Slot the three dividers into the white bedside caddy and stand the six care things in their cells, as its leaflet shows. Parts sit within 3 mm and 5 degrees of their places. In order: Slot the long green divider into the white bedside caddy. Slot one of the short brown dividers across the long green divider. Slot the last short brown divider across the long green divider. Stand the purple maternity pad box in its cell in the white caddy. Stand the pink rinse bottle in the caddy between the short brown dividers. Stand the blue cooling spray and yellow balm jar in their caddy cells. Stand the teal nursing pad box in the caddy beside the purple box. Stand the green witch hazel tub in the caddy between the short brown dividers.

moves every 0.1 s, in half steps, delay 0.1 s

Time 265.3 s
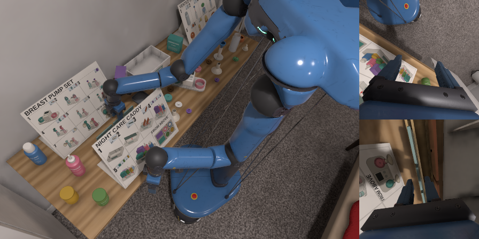C557 R446765422500600500581500441029e522692443 L500743331500600500481500402084e575704347

R497524495
R497534495
R497538495500500500470
R499530498
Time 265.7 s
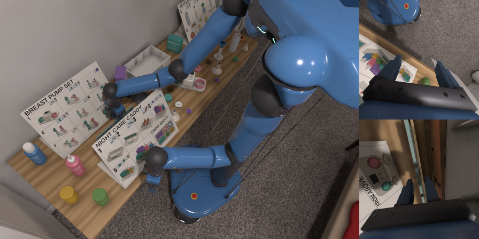C557 R445771422500600500581500441029e520691442 L500743331500600500481500402084e575704347

R500516500
R500506500
hold
hold
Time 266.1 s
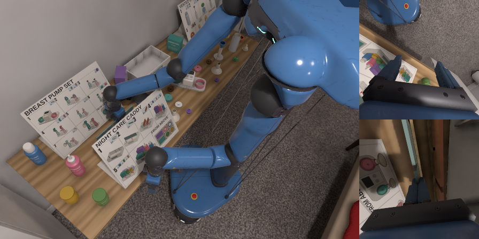C557 R445775421500600500581500441005e518690441 L500743331500600500481500402084e575704347

hold
R500490500
R500474500
R503450505
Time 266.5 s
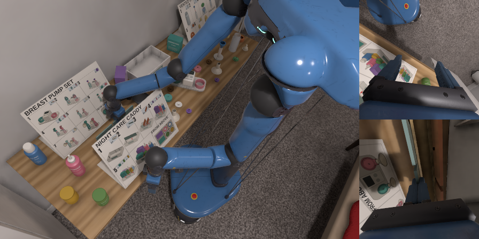C557 R445773421500600500581500441005e518690441 L500743331500600500481500402084e575704347

R503426511
R509414526
R513410540
R518420558
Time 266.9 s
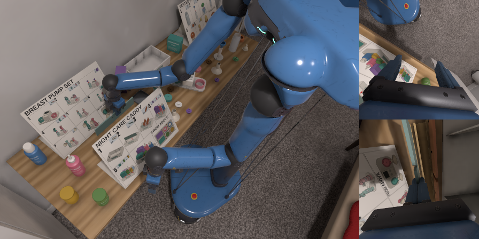C557 R446757425500600500581500441005e523693444 L500743331500600500481500402084e575704347

R520432573
R522446584
R526456592
R527466596
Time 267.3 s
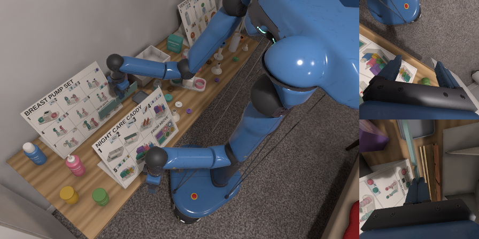C557 R451743442500600500581500441005e529697450 L500743331500600500481500402084e575704347

R529474599
R530482601
R528486600
R530490601
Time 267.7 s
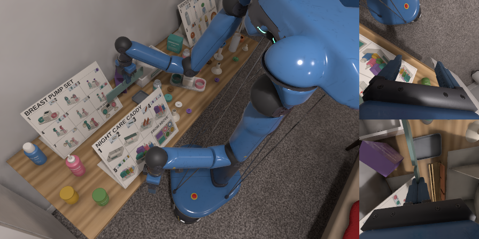C557 R457737463500600500581500441005e534699456 L500743331500600500481500402084e575704347

R529494603
R527496602
R528498600
R530500601
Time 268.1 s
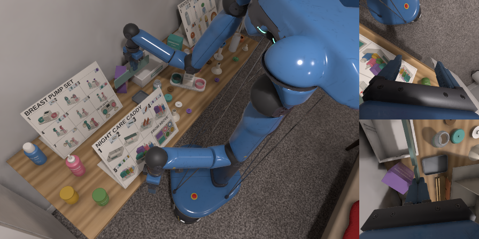C557 R464736486500600500581500441005e537699462 L500743331500600500481500402084e575704347

R530504601
R528506600
R527508602
R528514600
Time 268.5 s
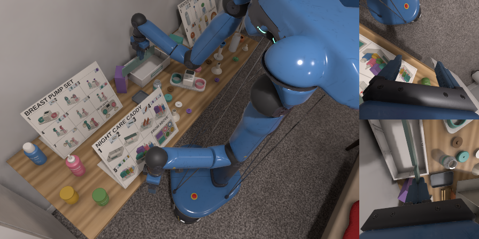C557 R470737508500600500581500441005e538699469 L500743331500600500481500402084e575704347

R527522596
R525534591
R522548580
R516558557
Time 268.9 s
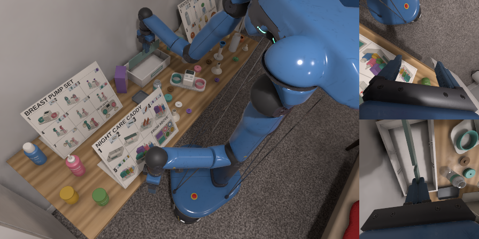C557 R476744529500600499581499441005e537697477 L500743331500600500481500402084e575704347

R510562535
R504546516
R499526502
R499510498
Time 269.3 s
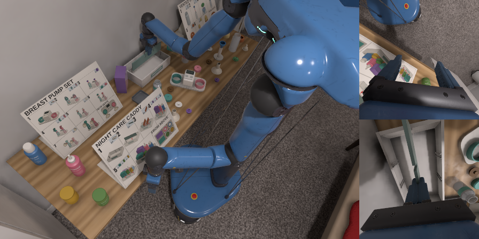C557 R478755536500600500581500441005e537695481 L500743331500600500481500402084e575704347

hold
R500500500
hold
R500500500
R498506499
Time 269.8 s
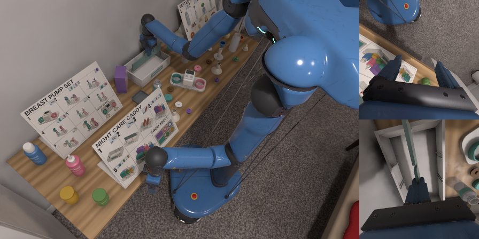C557 R478756535500600500581500441005e537696481 L500743331500600500481500402084e575704347

R498514499
R498522499
R500532500
R500542500
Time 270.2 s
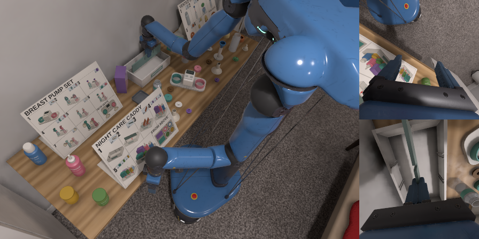C557 R478759536500600500581500441005e536695481 L500743331500600500481500402084e575704347

R500550500
R500552500
R500546500
R500530500
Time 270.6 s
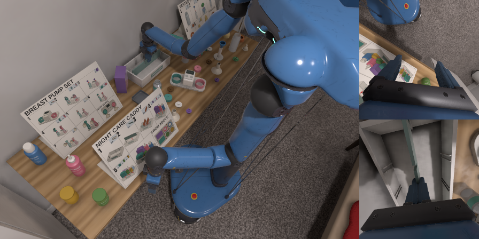C557 R478770536500600500581500441005e535694482 L500743331500600500481500402084e575704347

R500514500
R500504500
R500504500
hold
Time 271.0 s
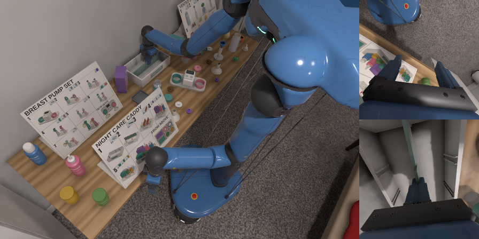C557 R478774536500600500581500441005e534694483 L500743331500600500481500402084e575704347

hold
R500504500500500500514
hold
hold
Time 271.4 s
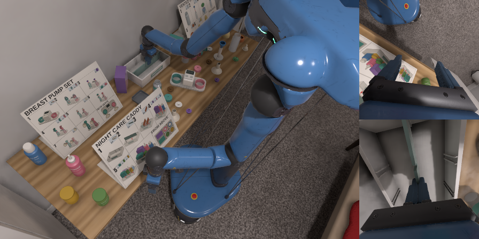C557 R478774536500600500581500441005e534694483 L500743331500600500481500402084e575704347

hold
hold
hold
hold
hold
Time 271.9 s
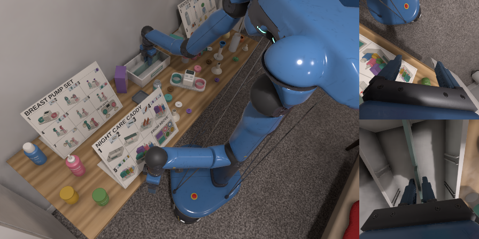C557 R478775536500600500581500441019e534694483 L500743331500600500481500402084e575704347

hold
R500490500
R499476498
R496456484
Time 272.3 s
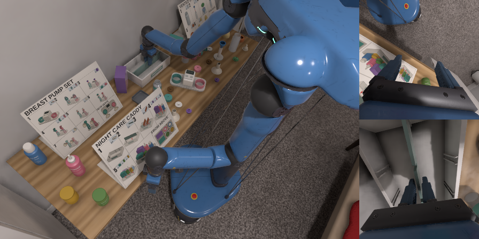C557 R478774536500600500581500441019e534694483 L500743331500600500481500402084e575704347

R494440465
R485442439
R480454414500500500503
R478466401
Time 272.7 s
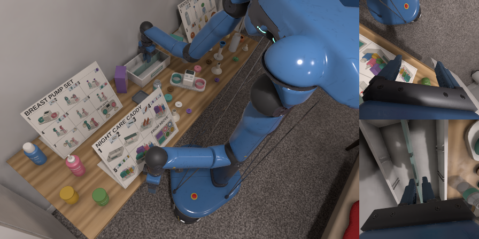C557 R476763528500600500581500441019e537697477 L500743331500600500481500402084e575704347

R477476397498500499505
R475482396
R474484394
R474488394
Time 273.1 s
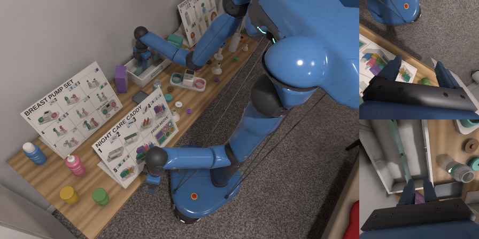C557 R471757506500600501581500441024e541700467 L500743331500600500481500402084e575704347

R476490394498500499504
R476490392
R474492392
R474494394
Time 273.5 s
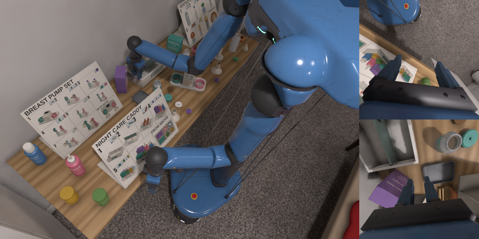C557 R465754482500600500581500441028e542701461 L500743331500600500481500402084e575704347

R474494394
R476494394
R476494394499500502503
R474496394
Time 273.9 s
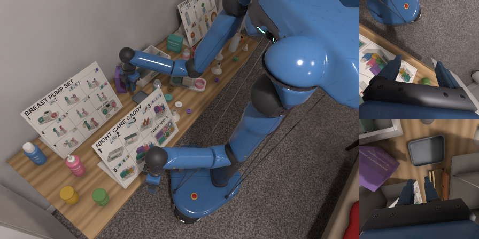C557 R459753459500600500581500441028e539700455 L500743331500600500481500402084e575704347

R474498394498500499500
R476500394
R476500394
R474502394
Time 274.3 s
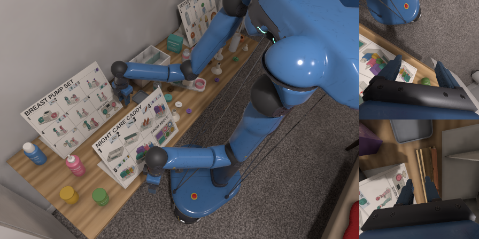C557 R454752435500600500581500441031e532698449 L500743331500600500481500402084e575704347

R475508396
R476516399
R479526406
R482540428
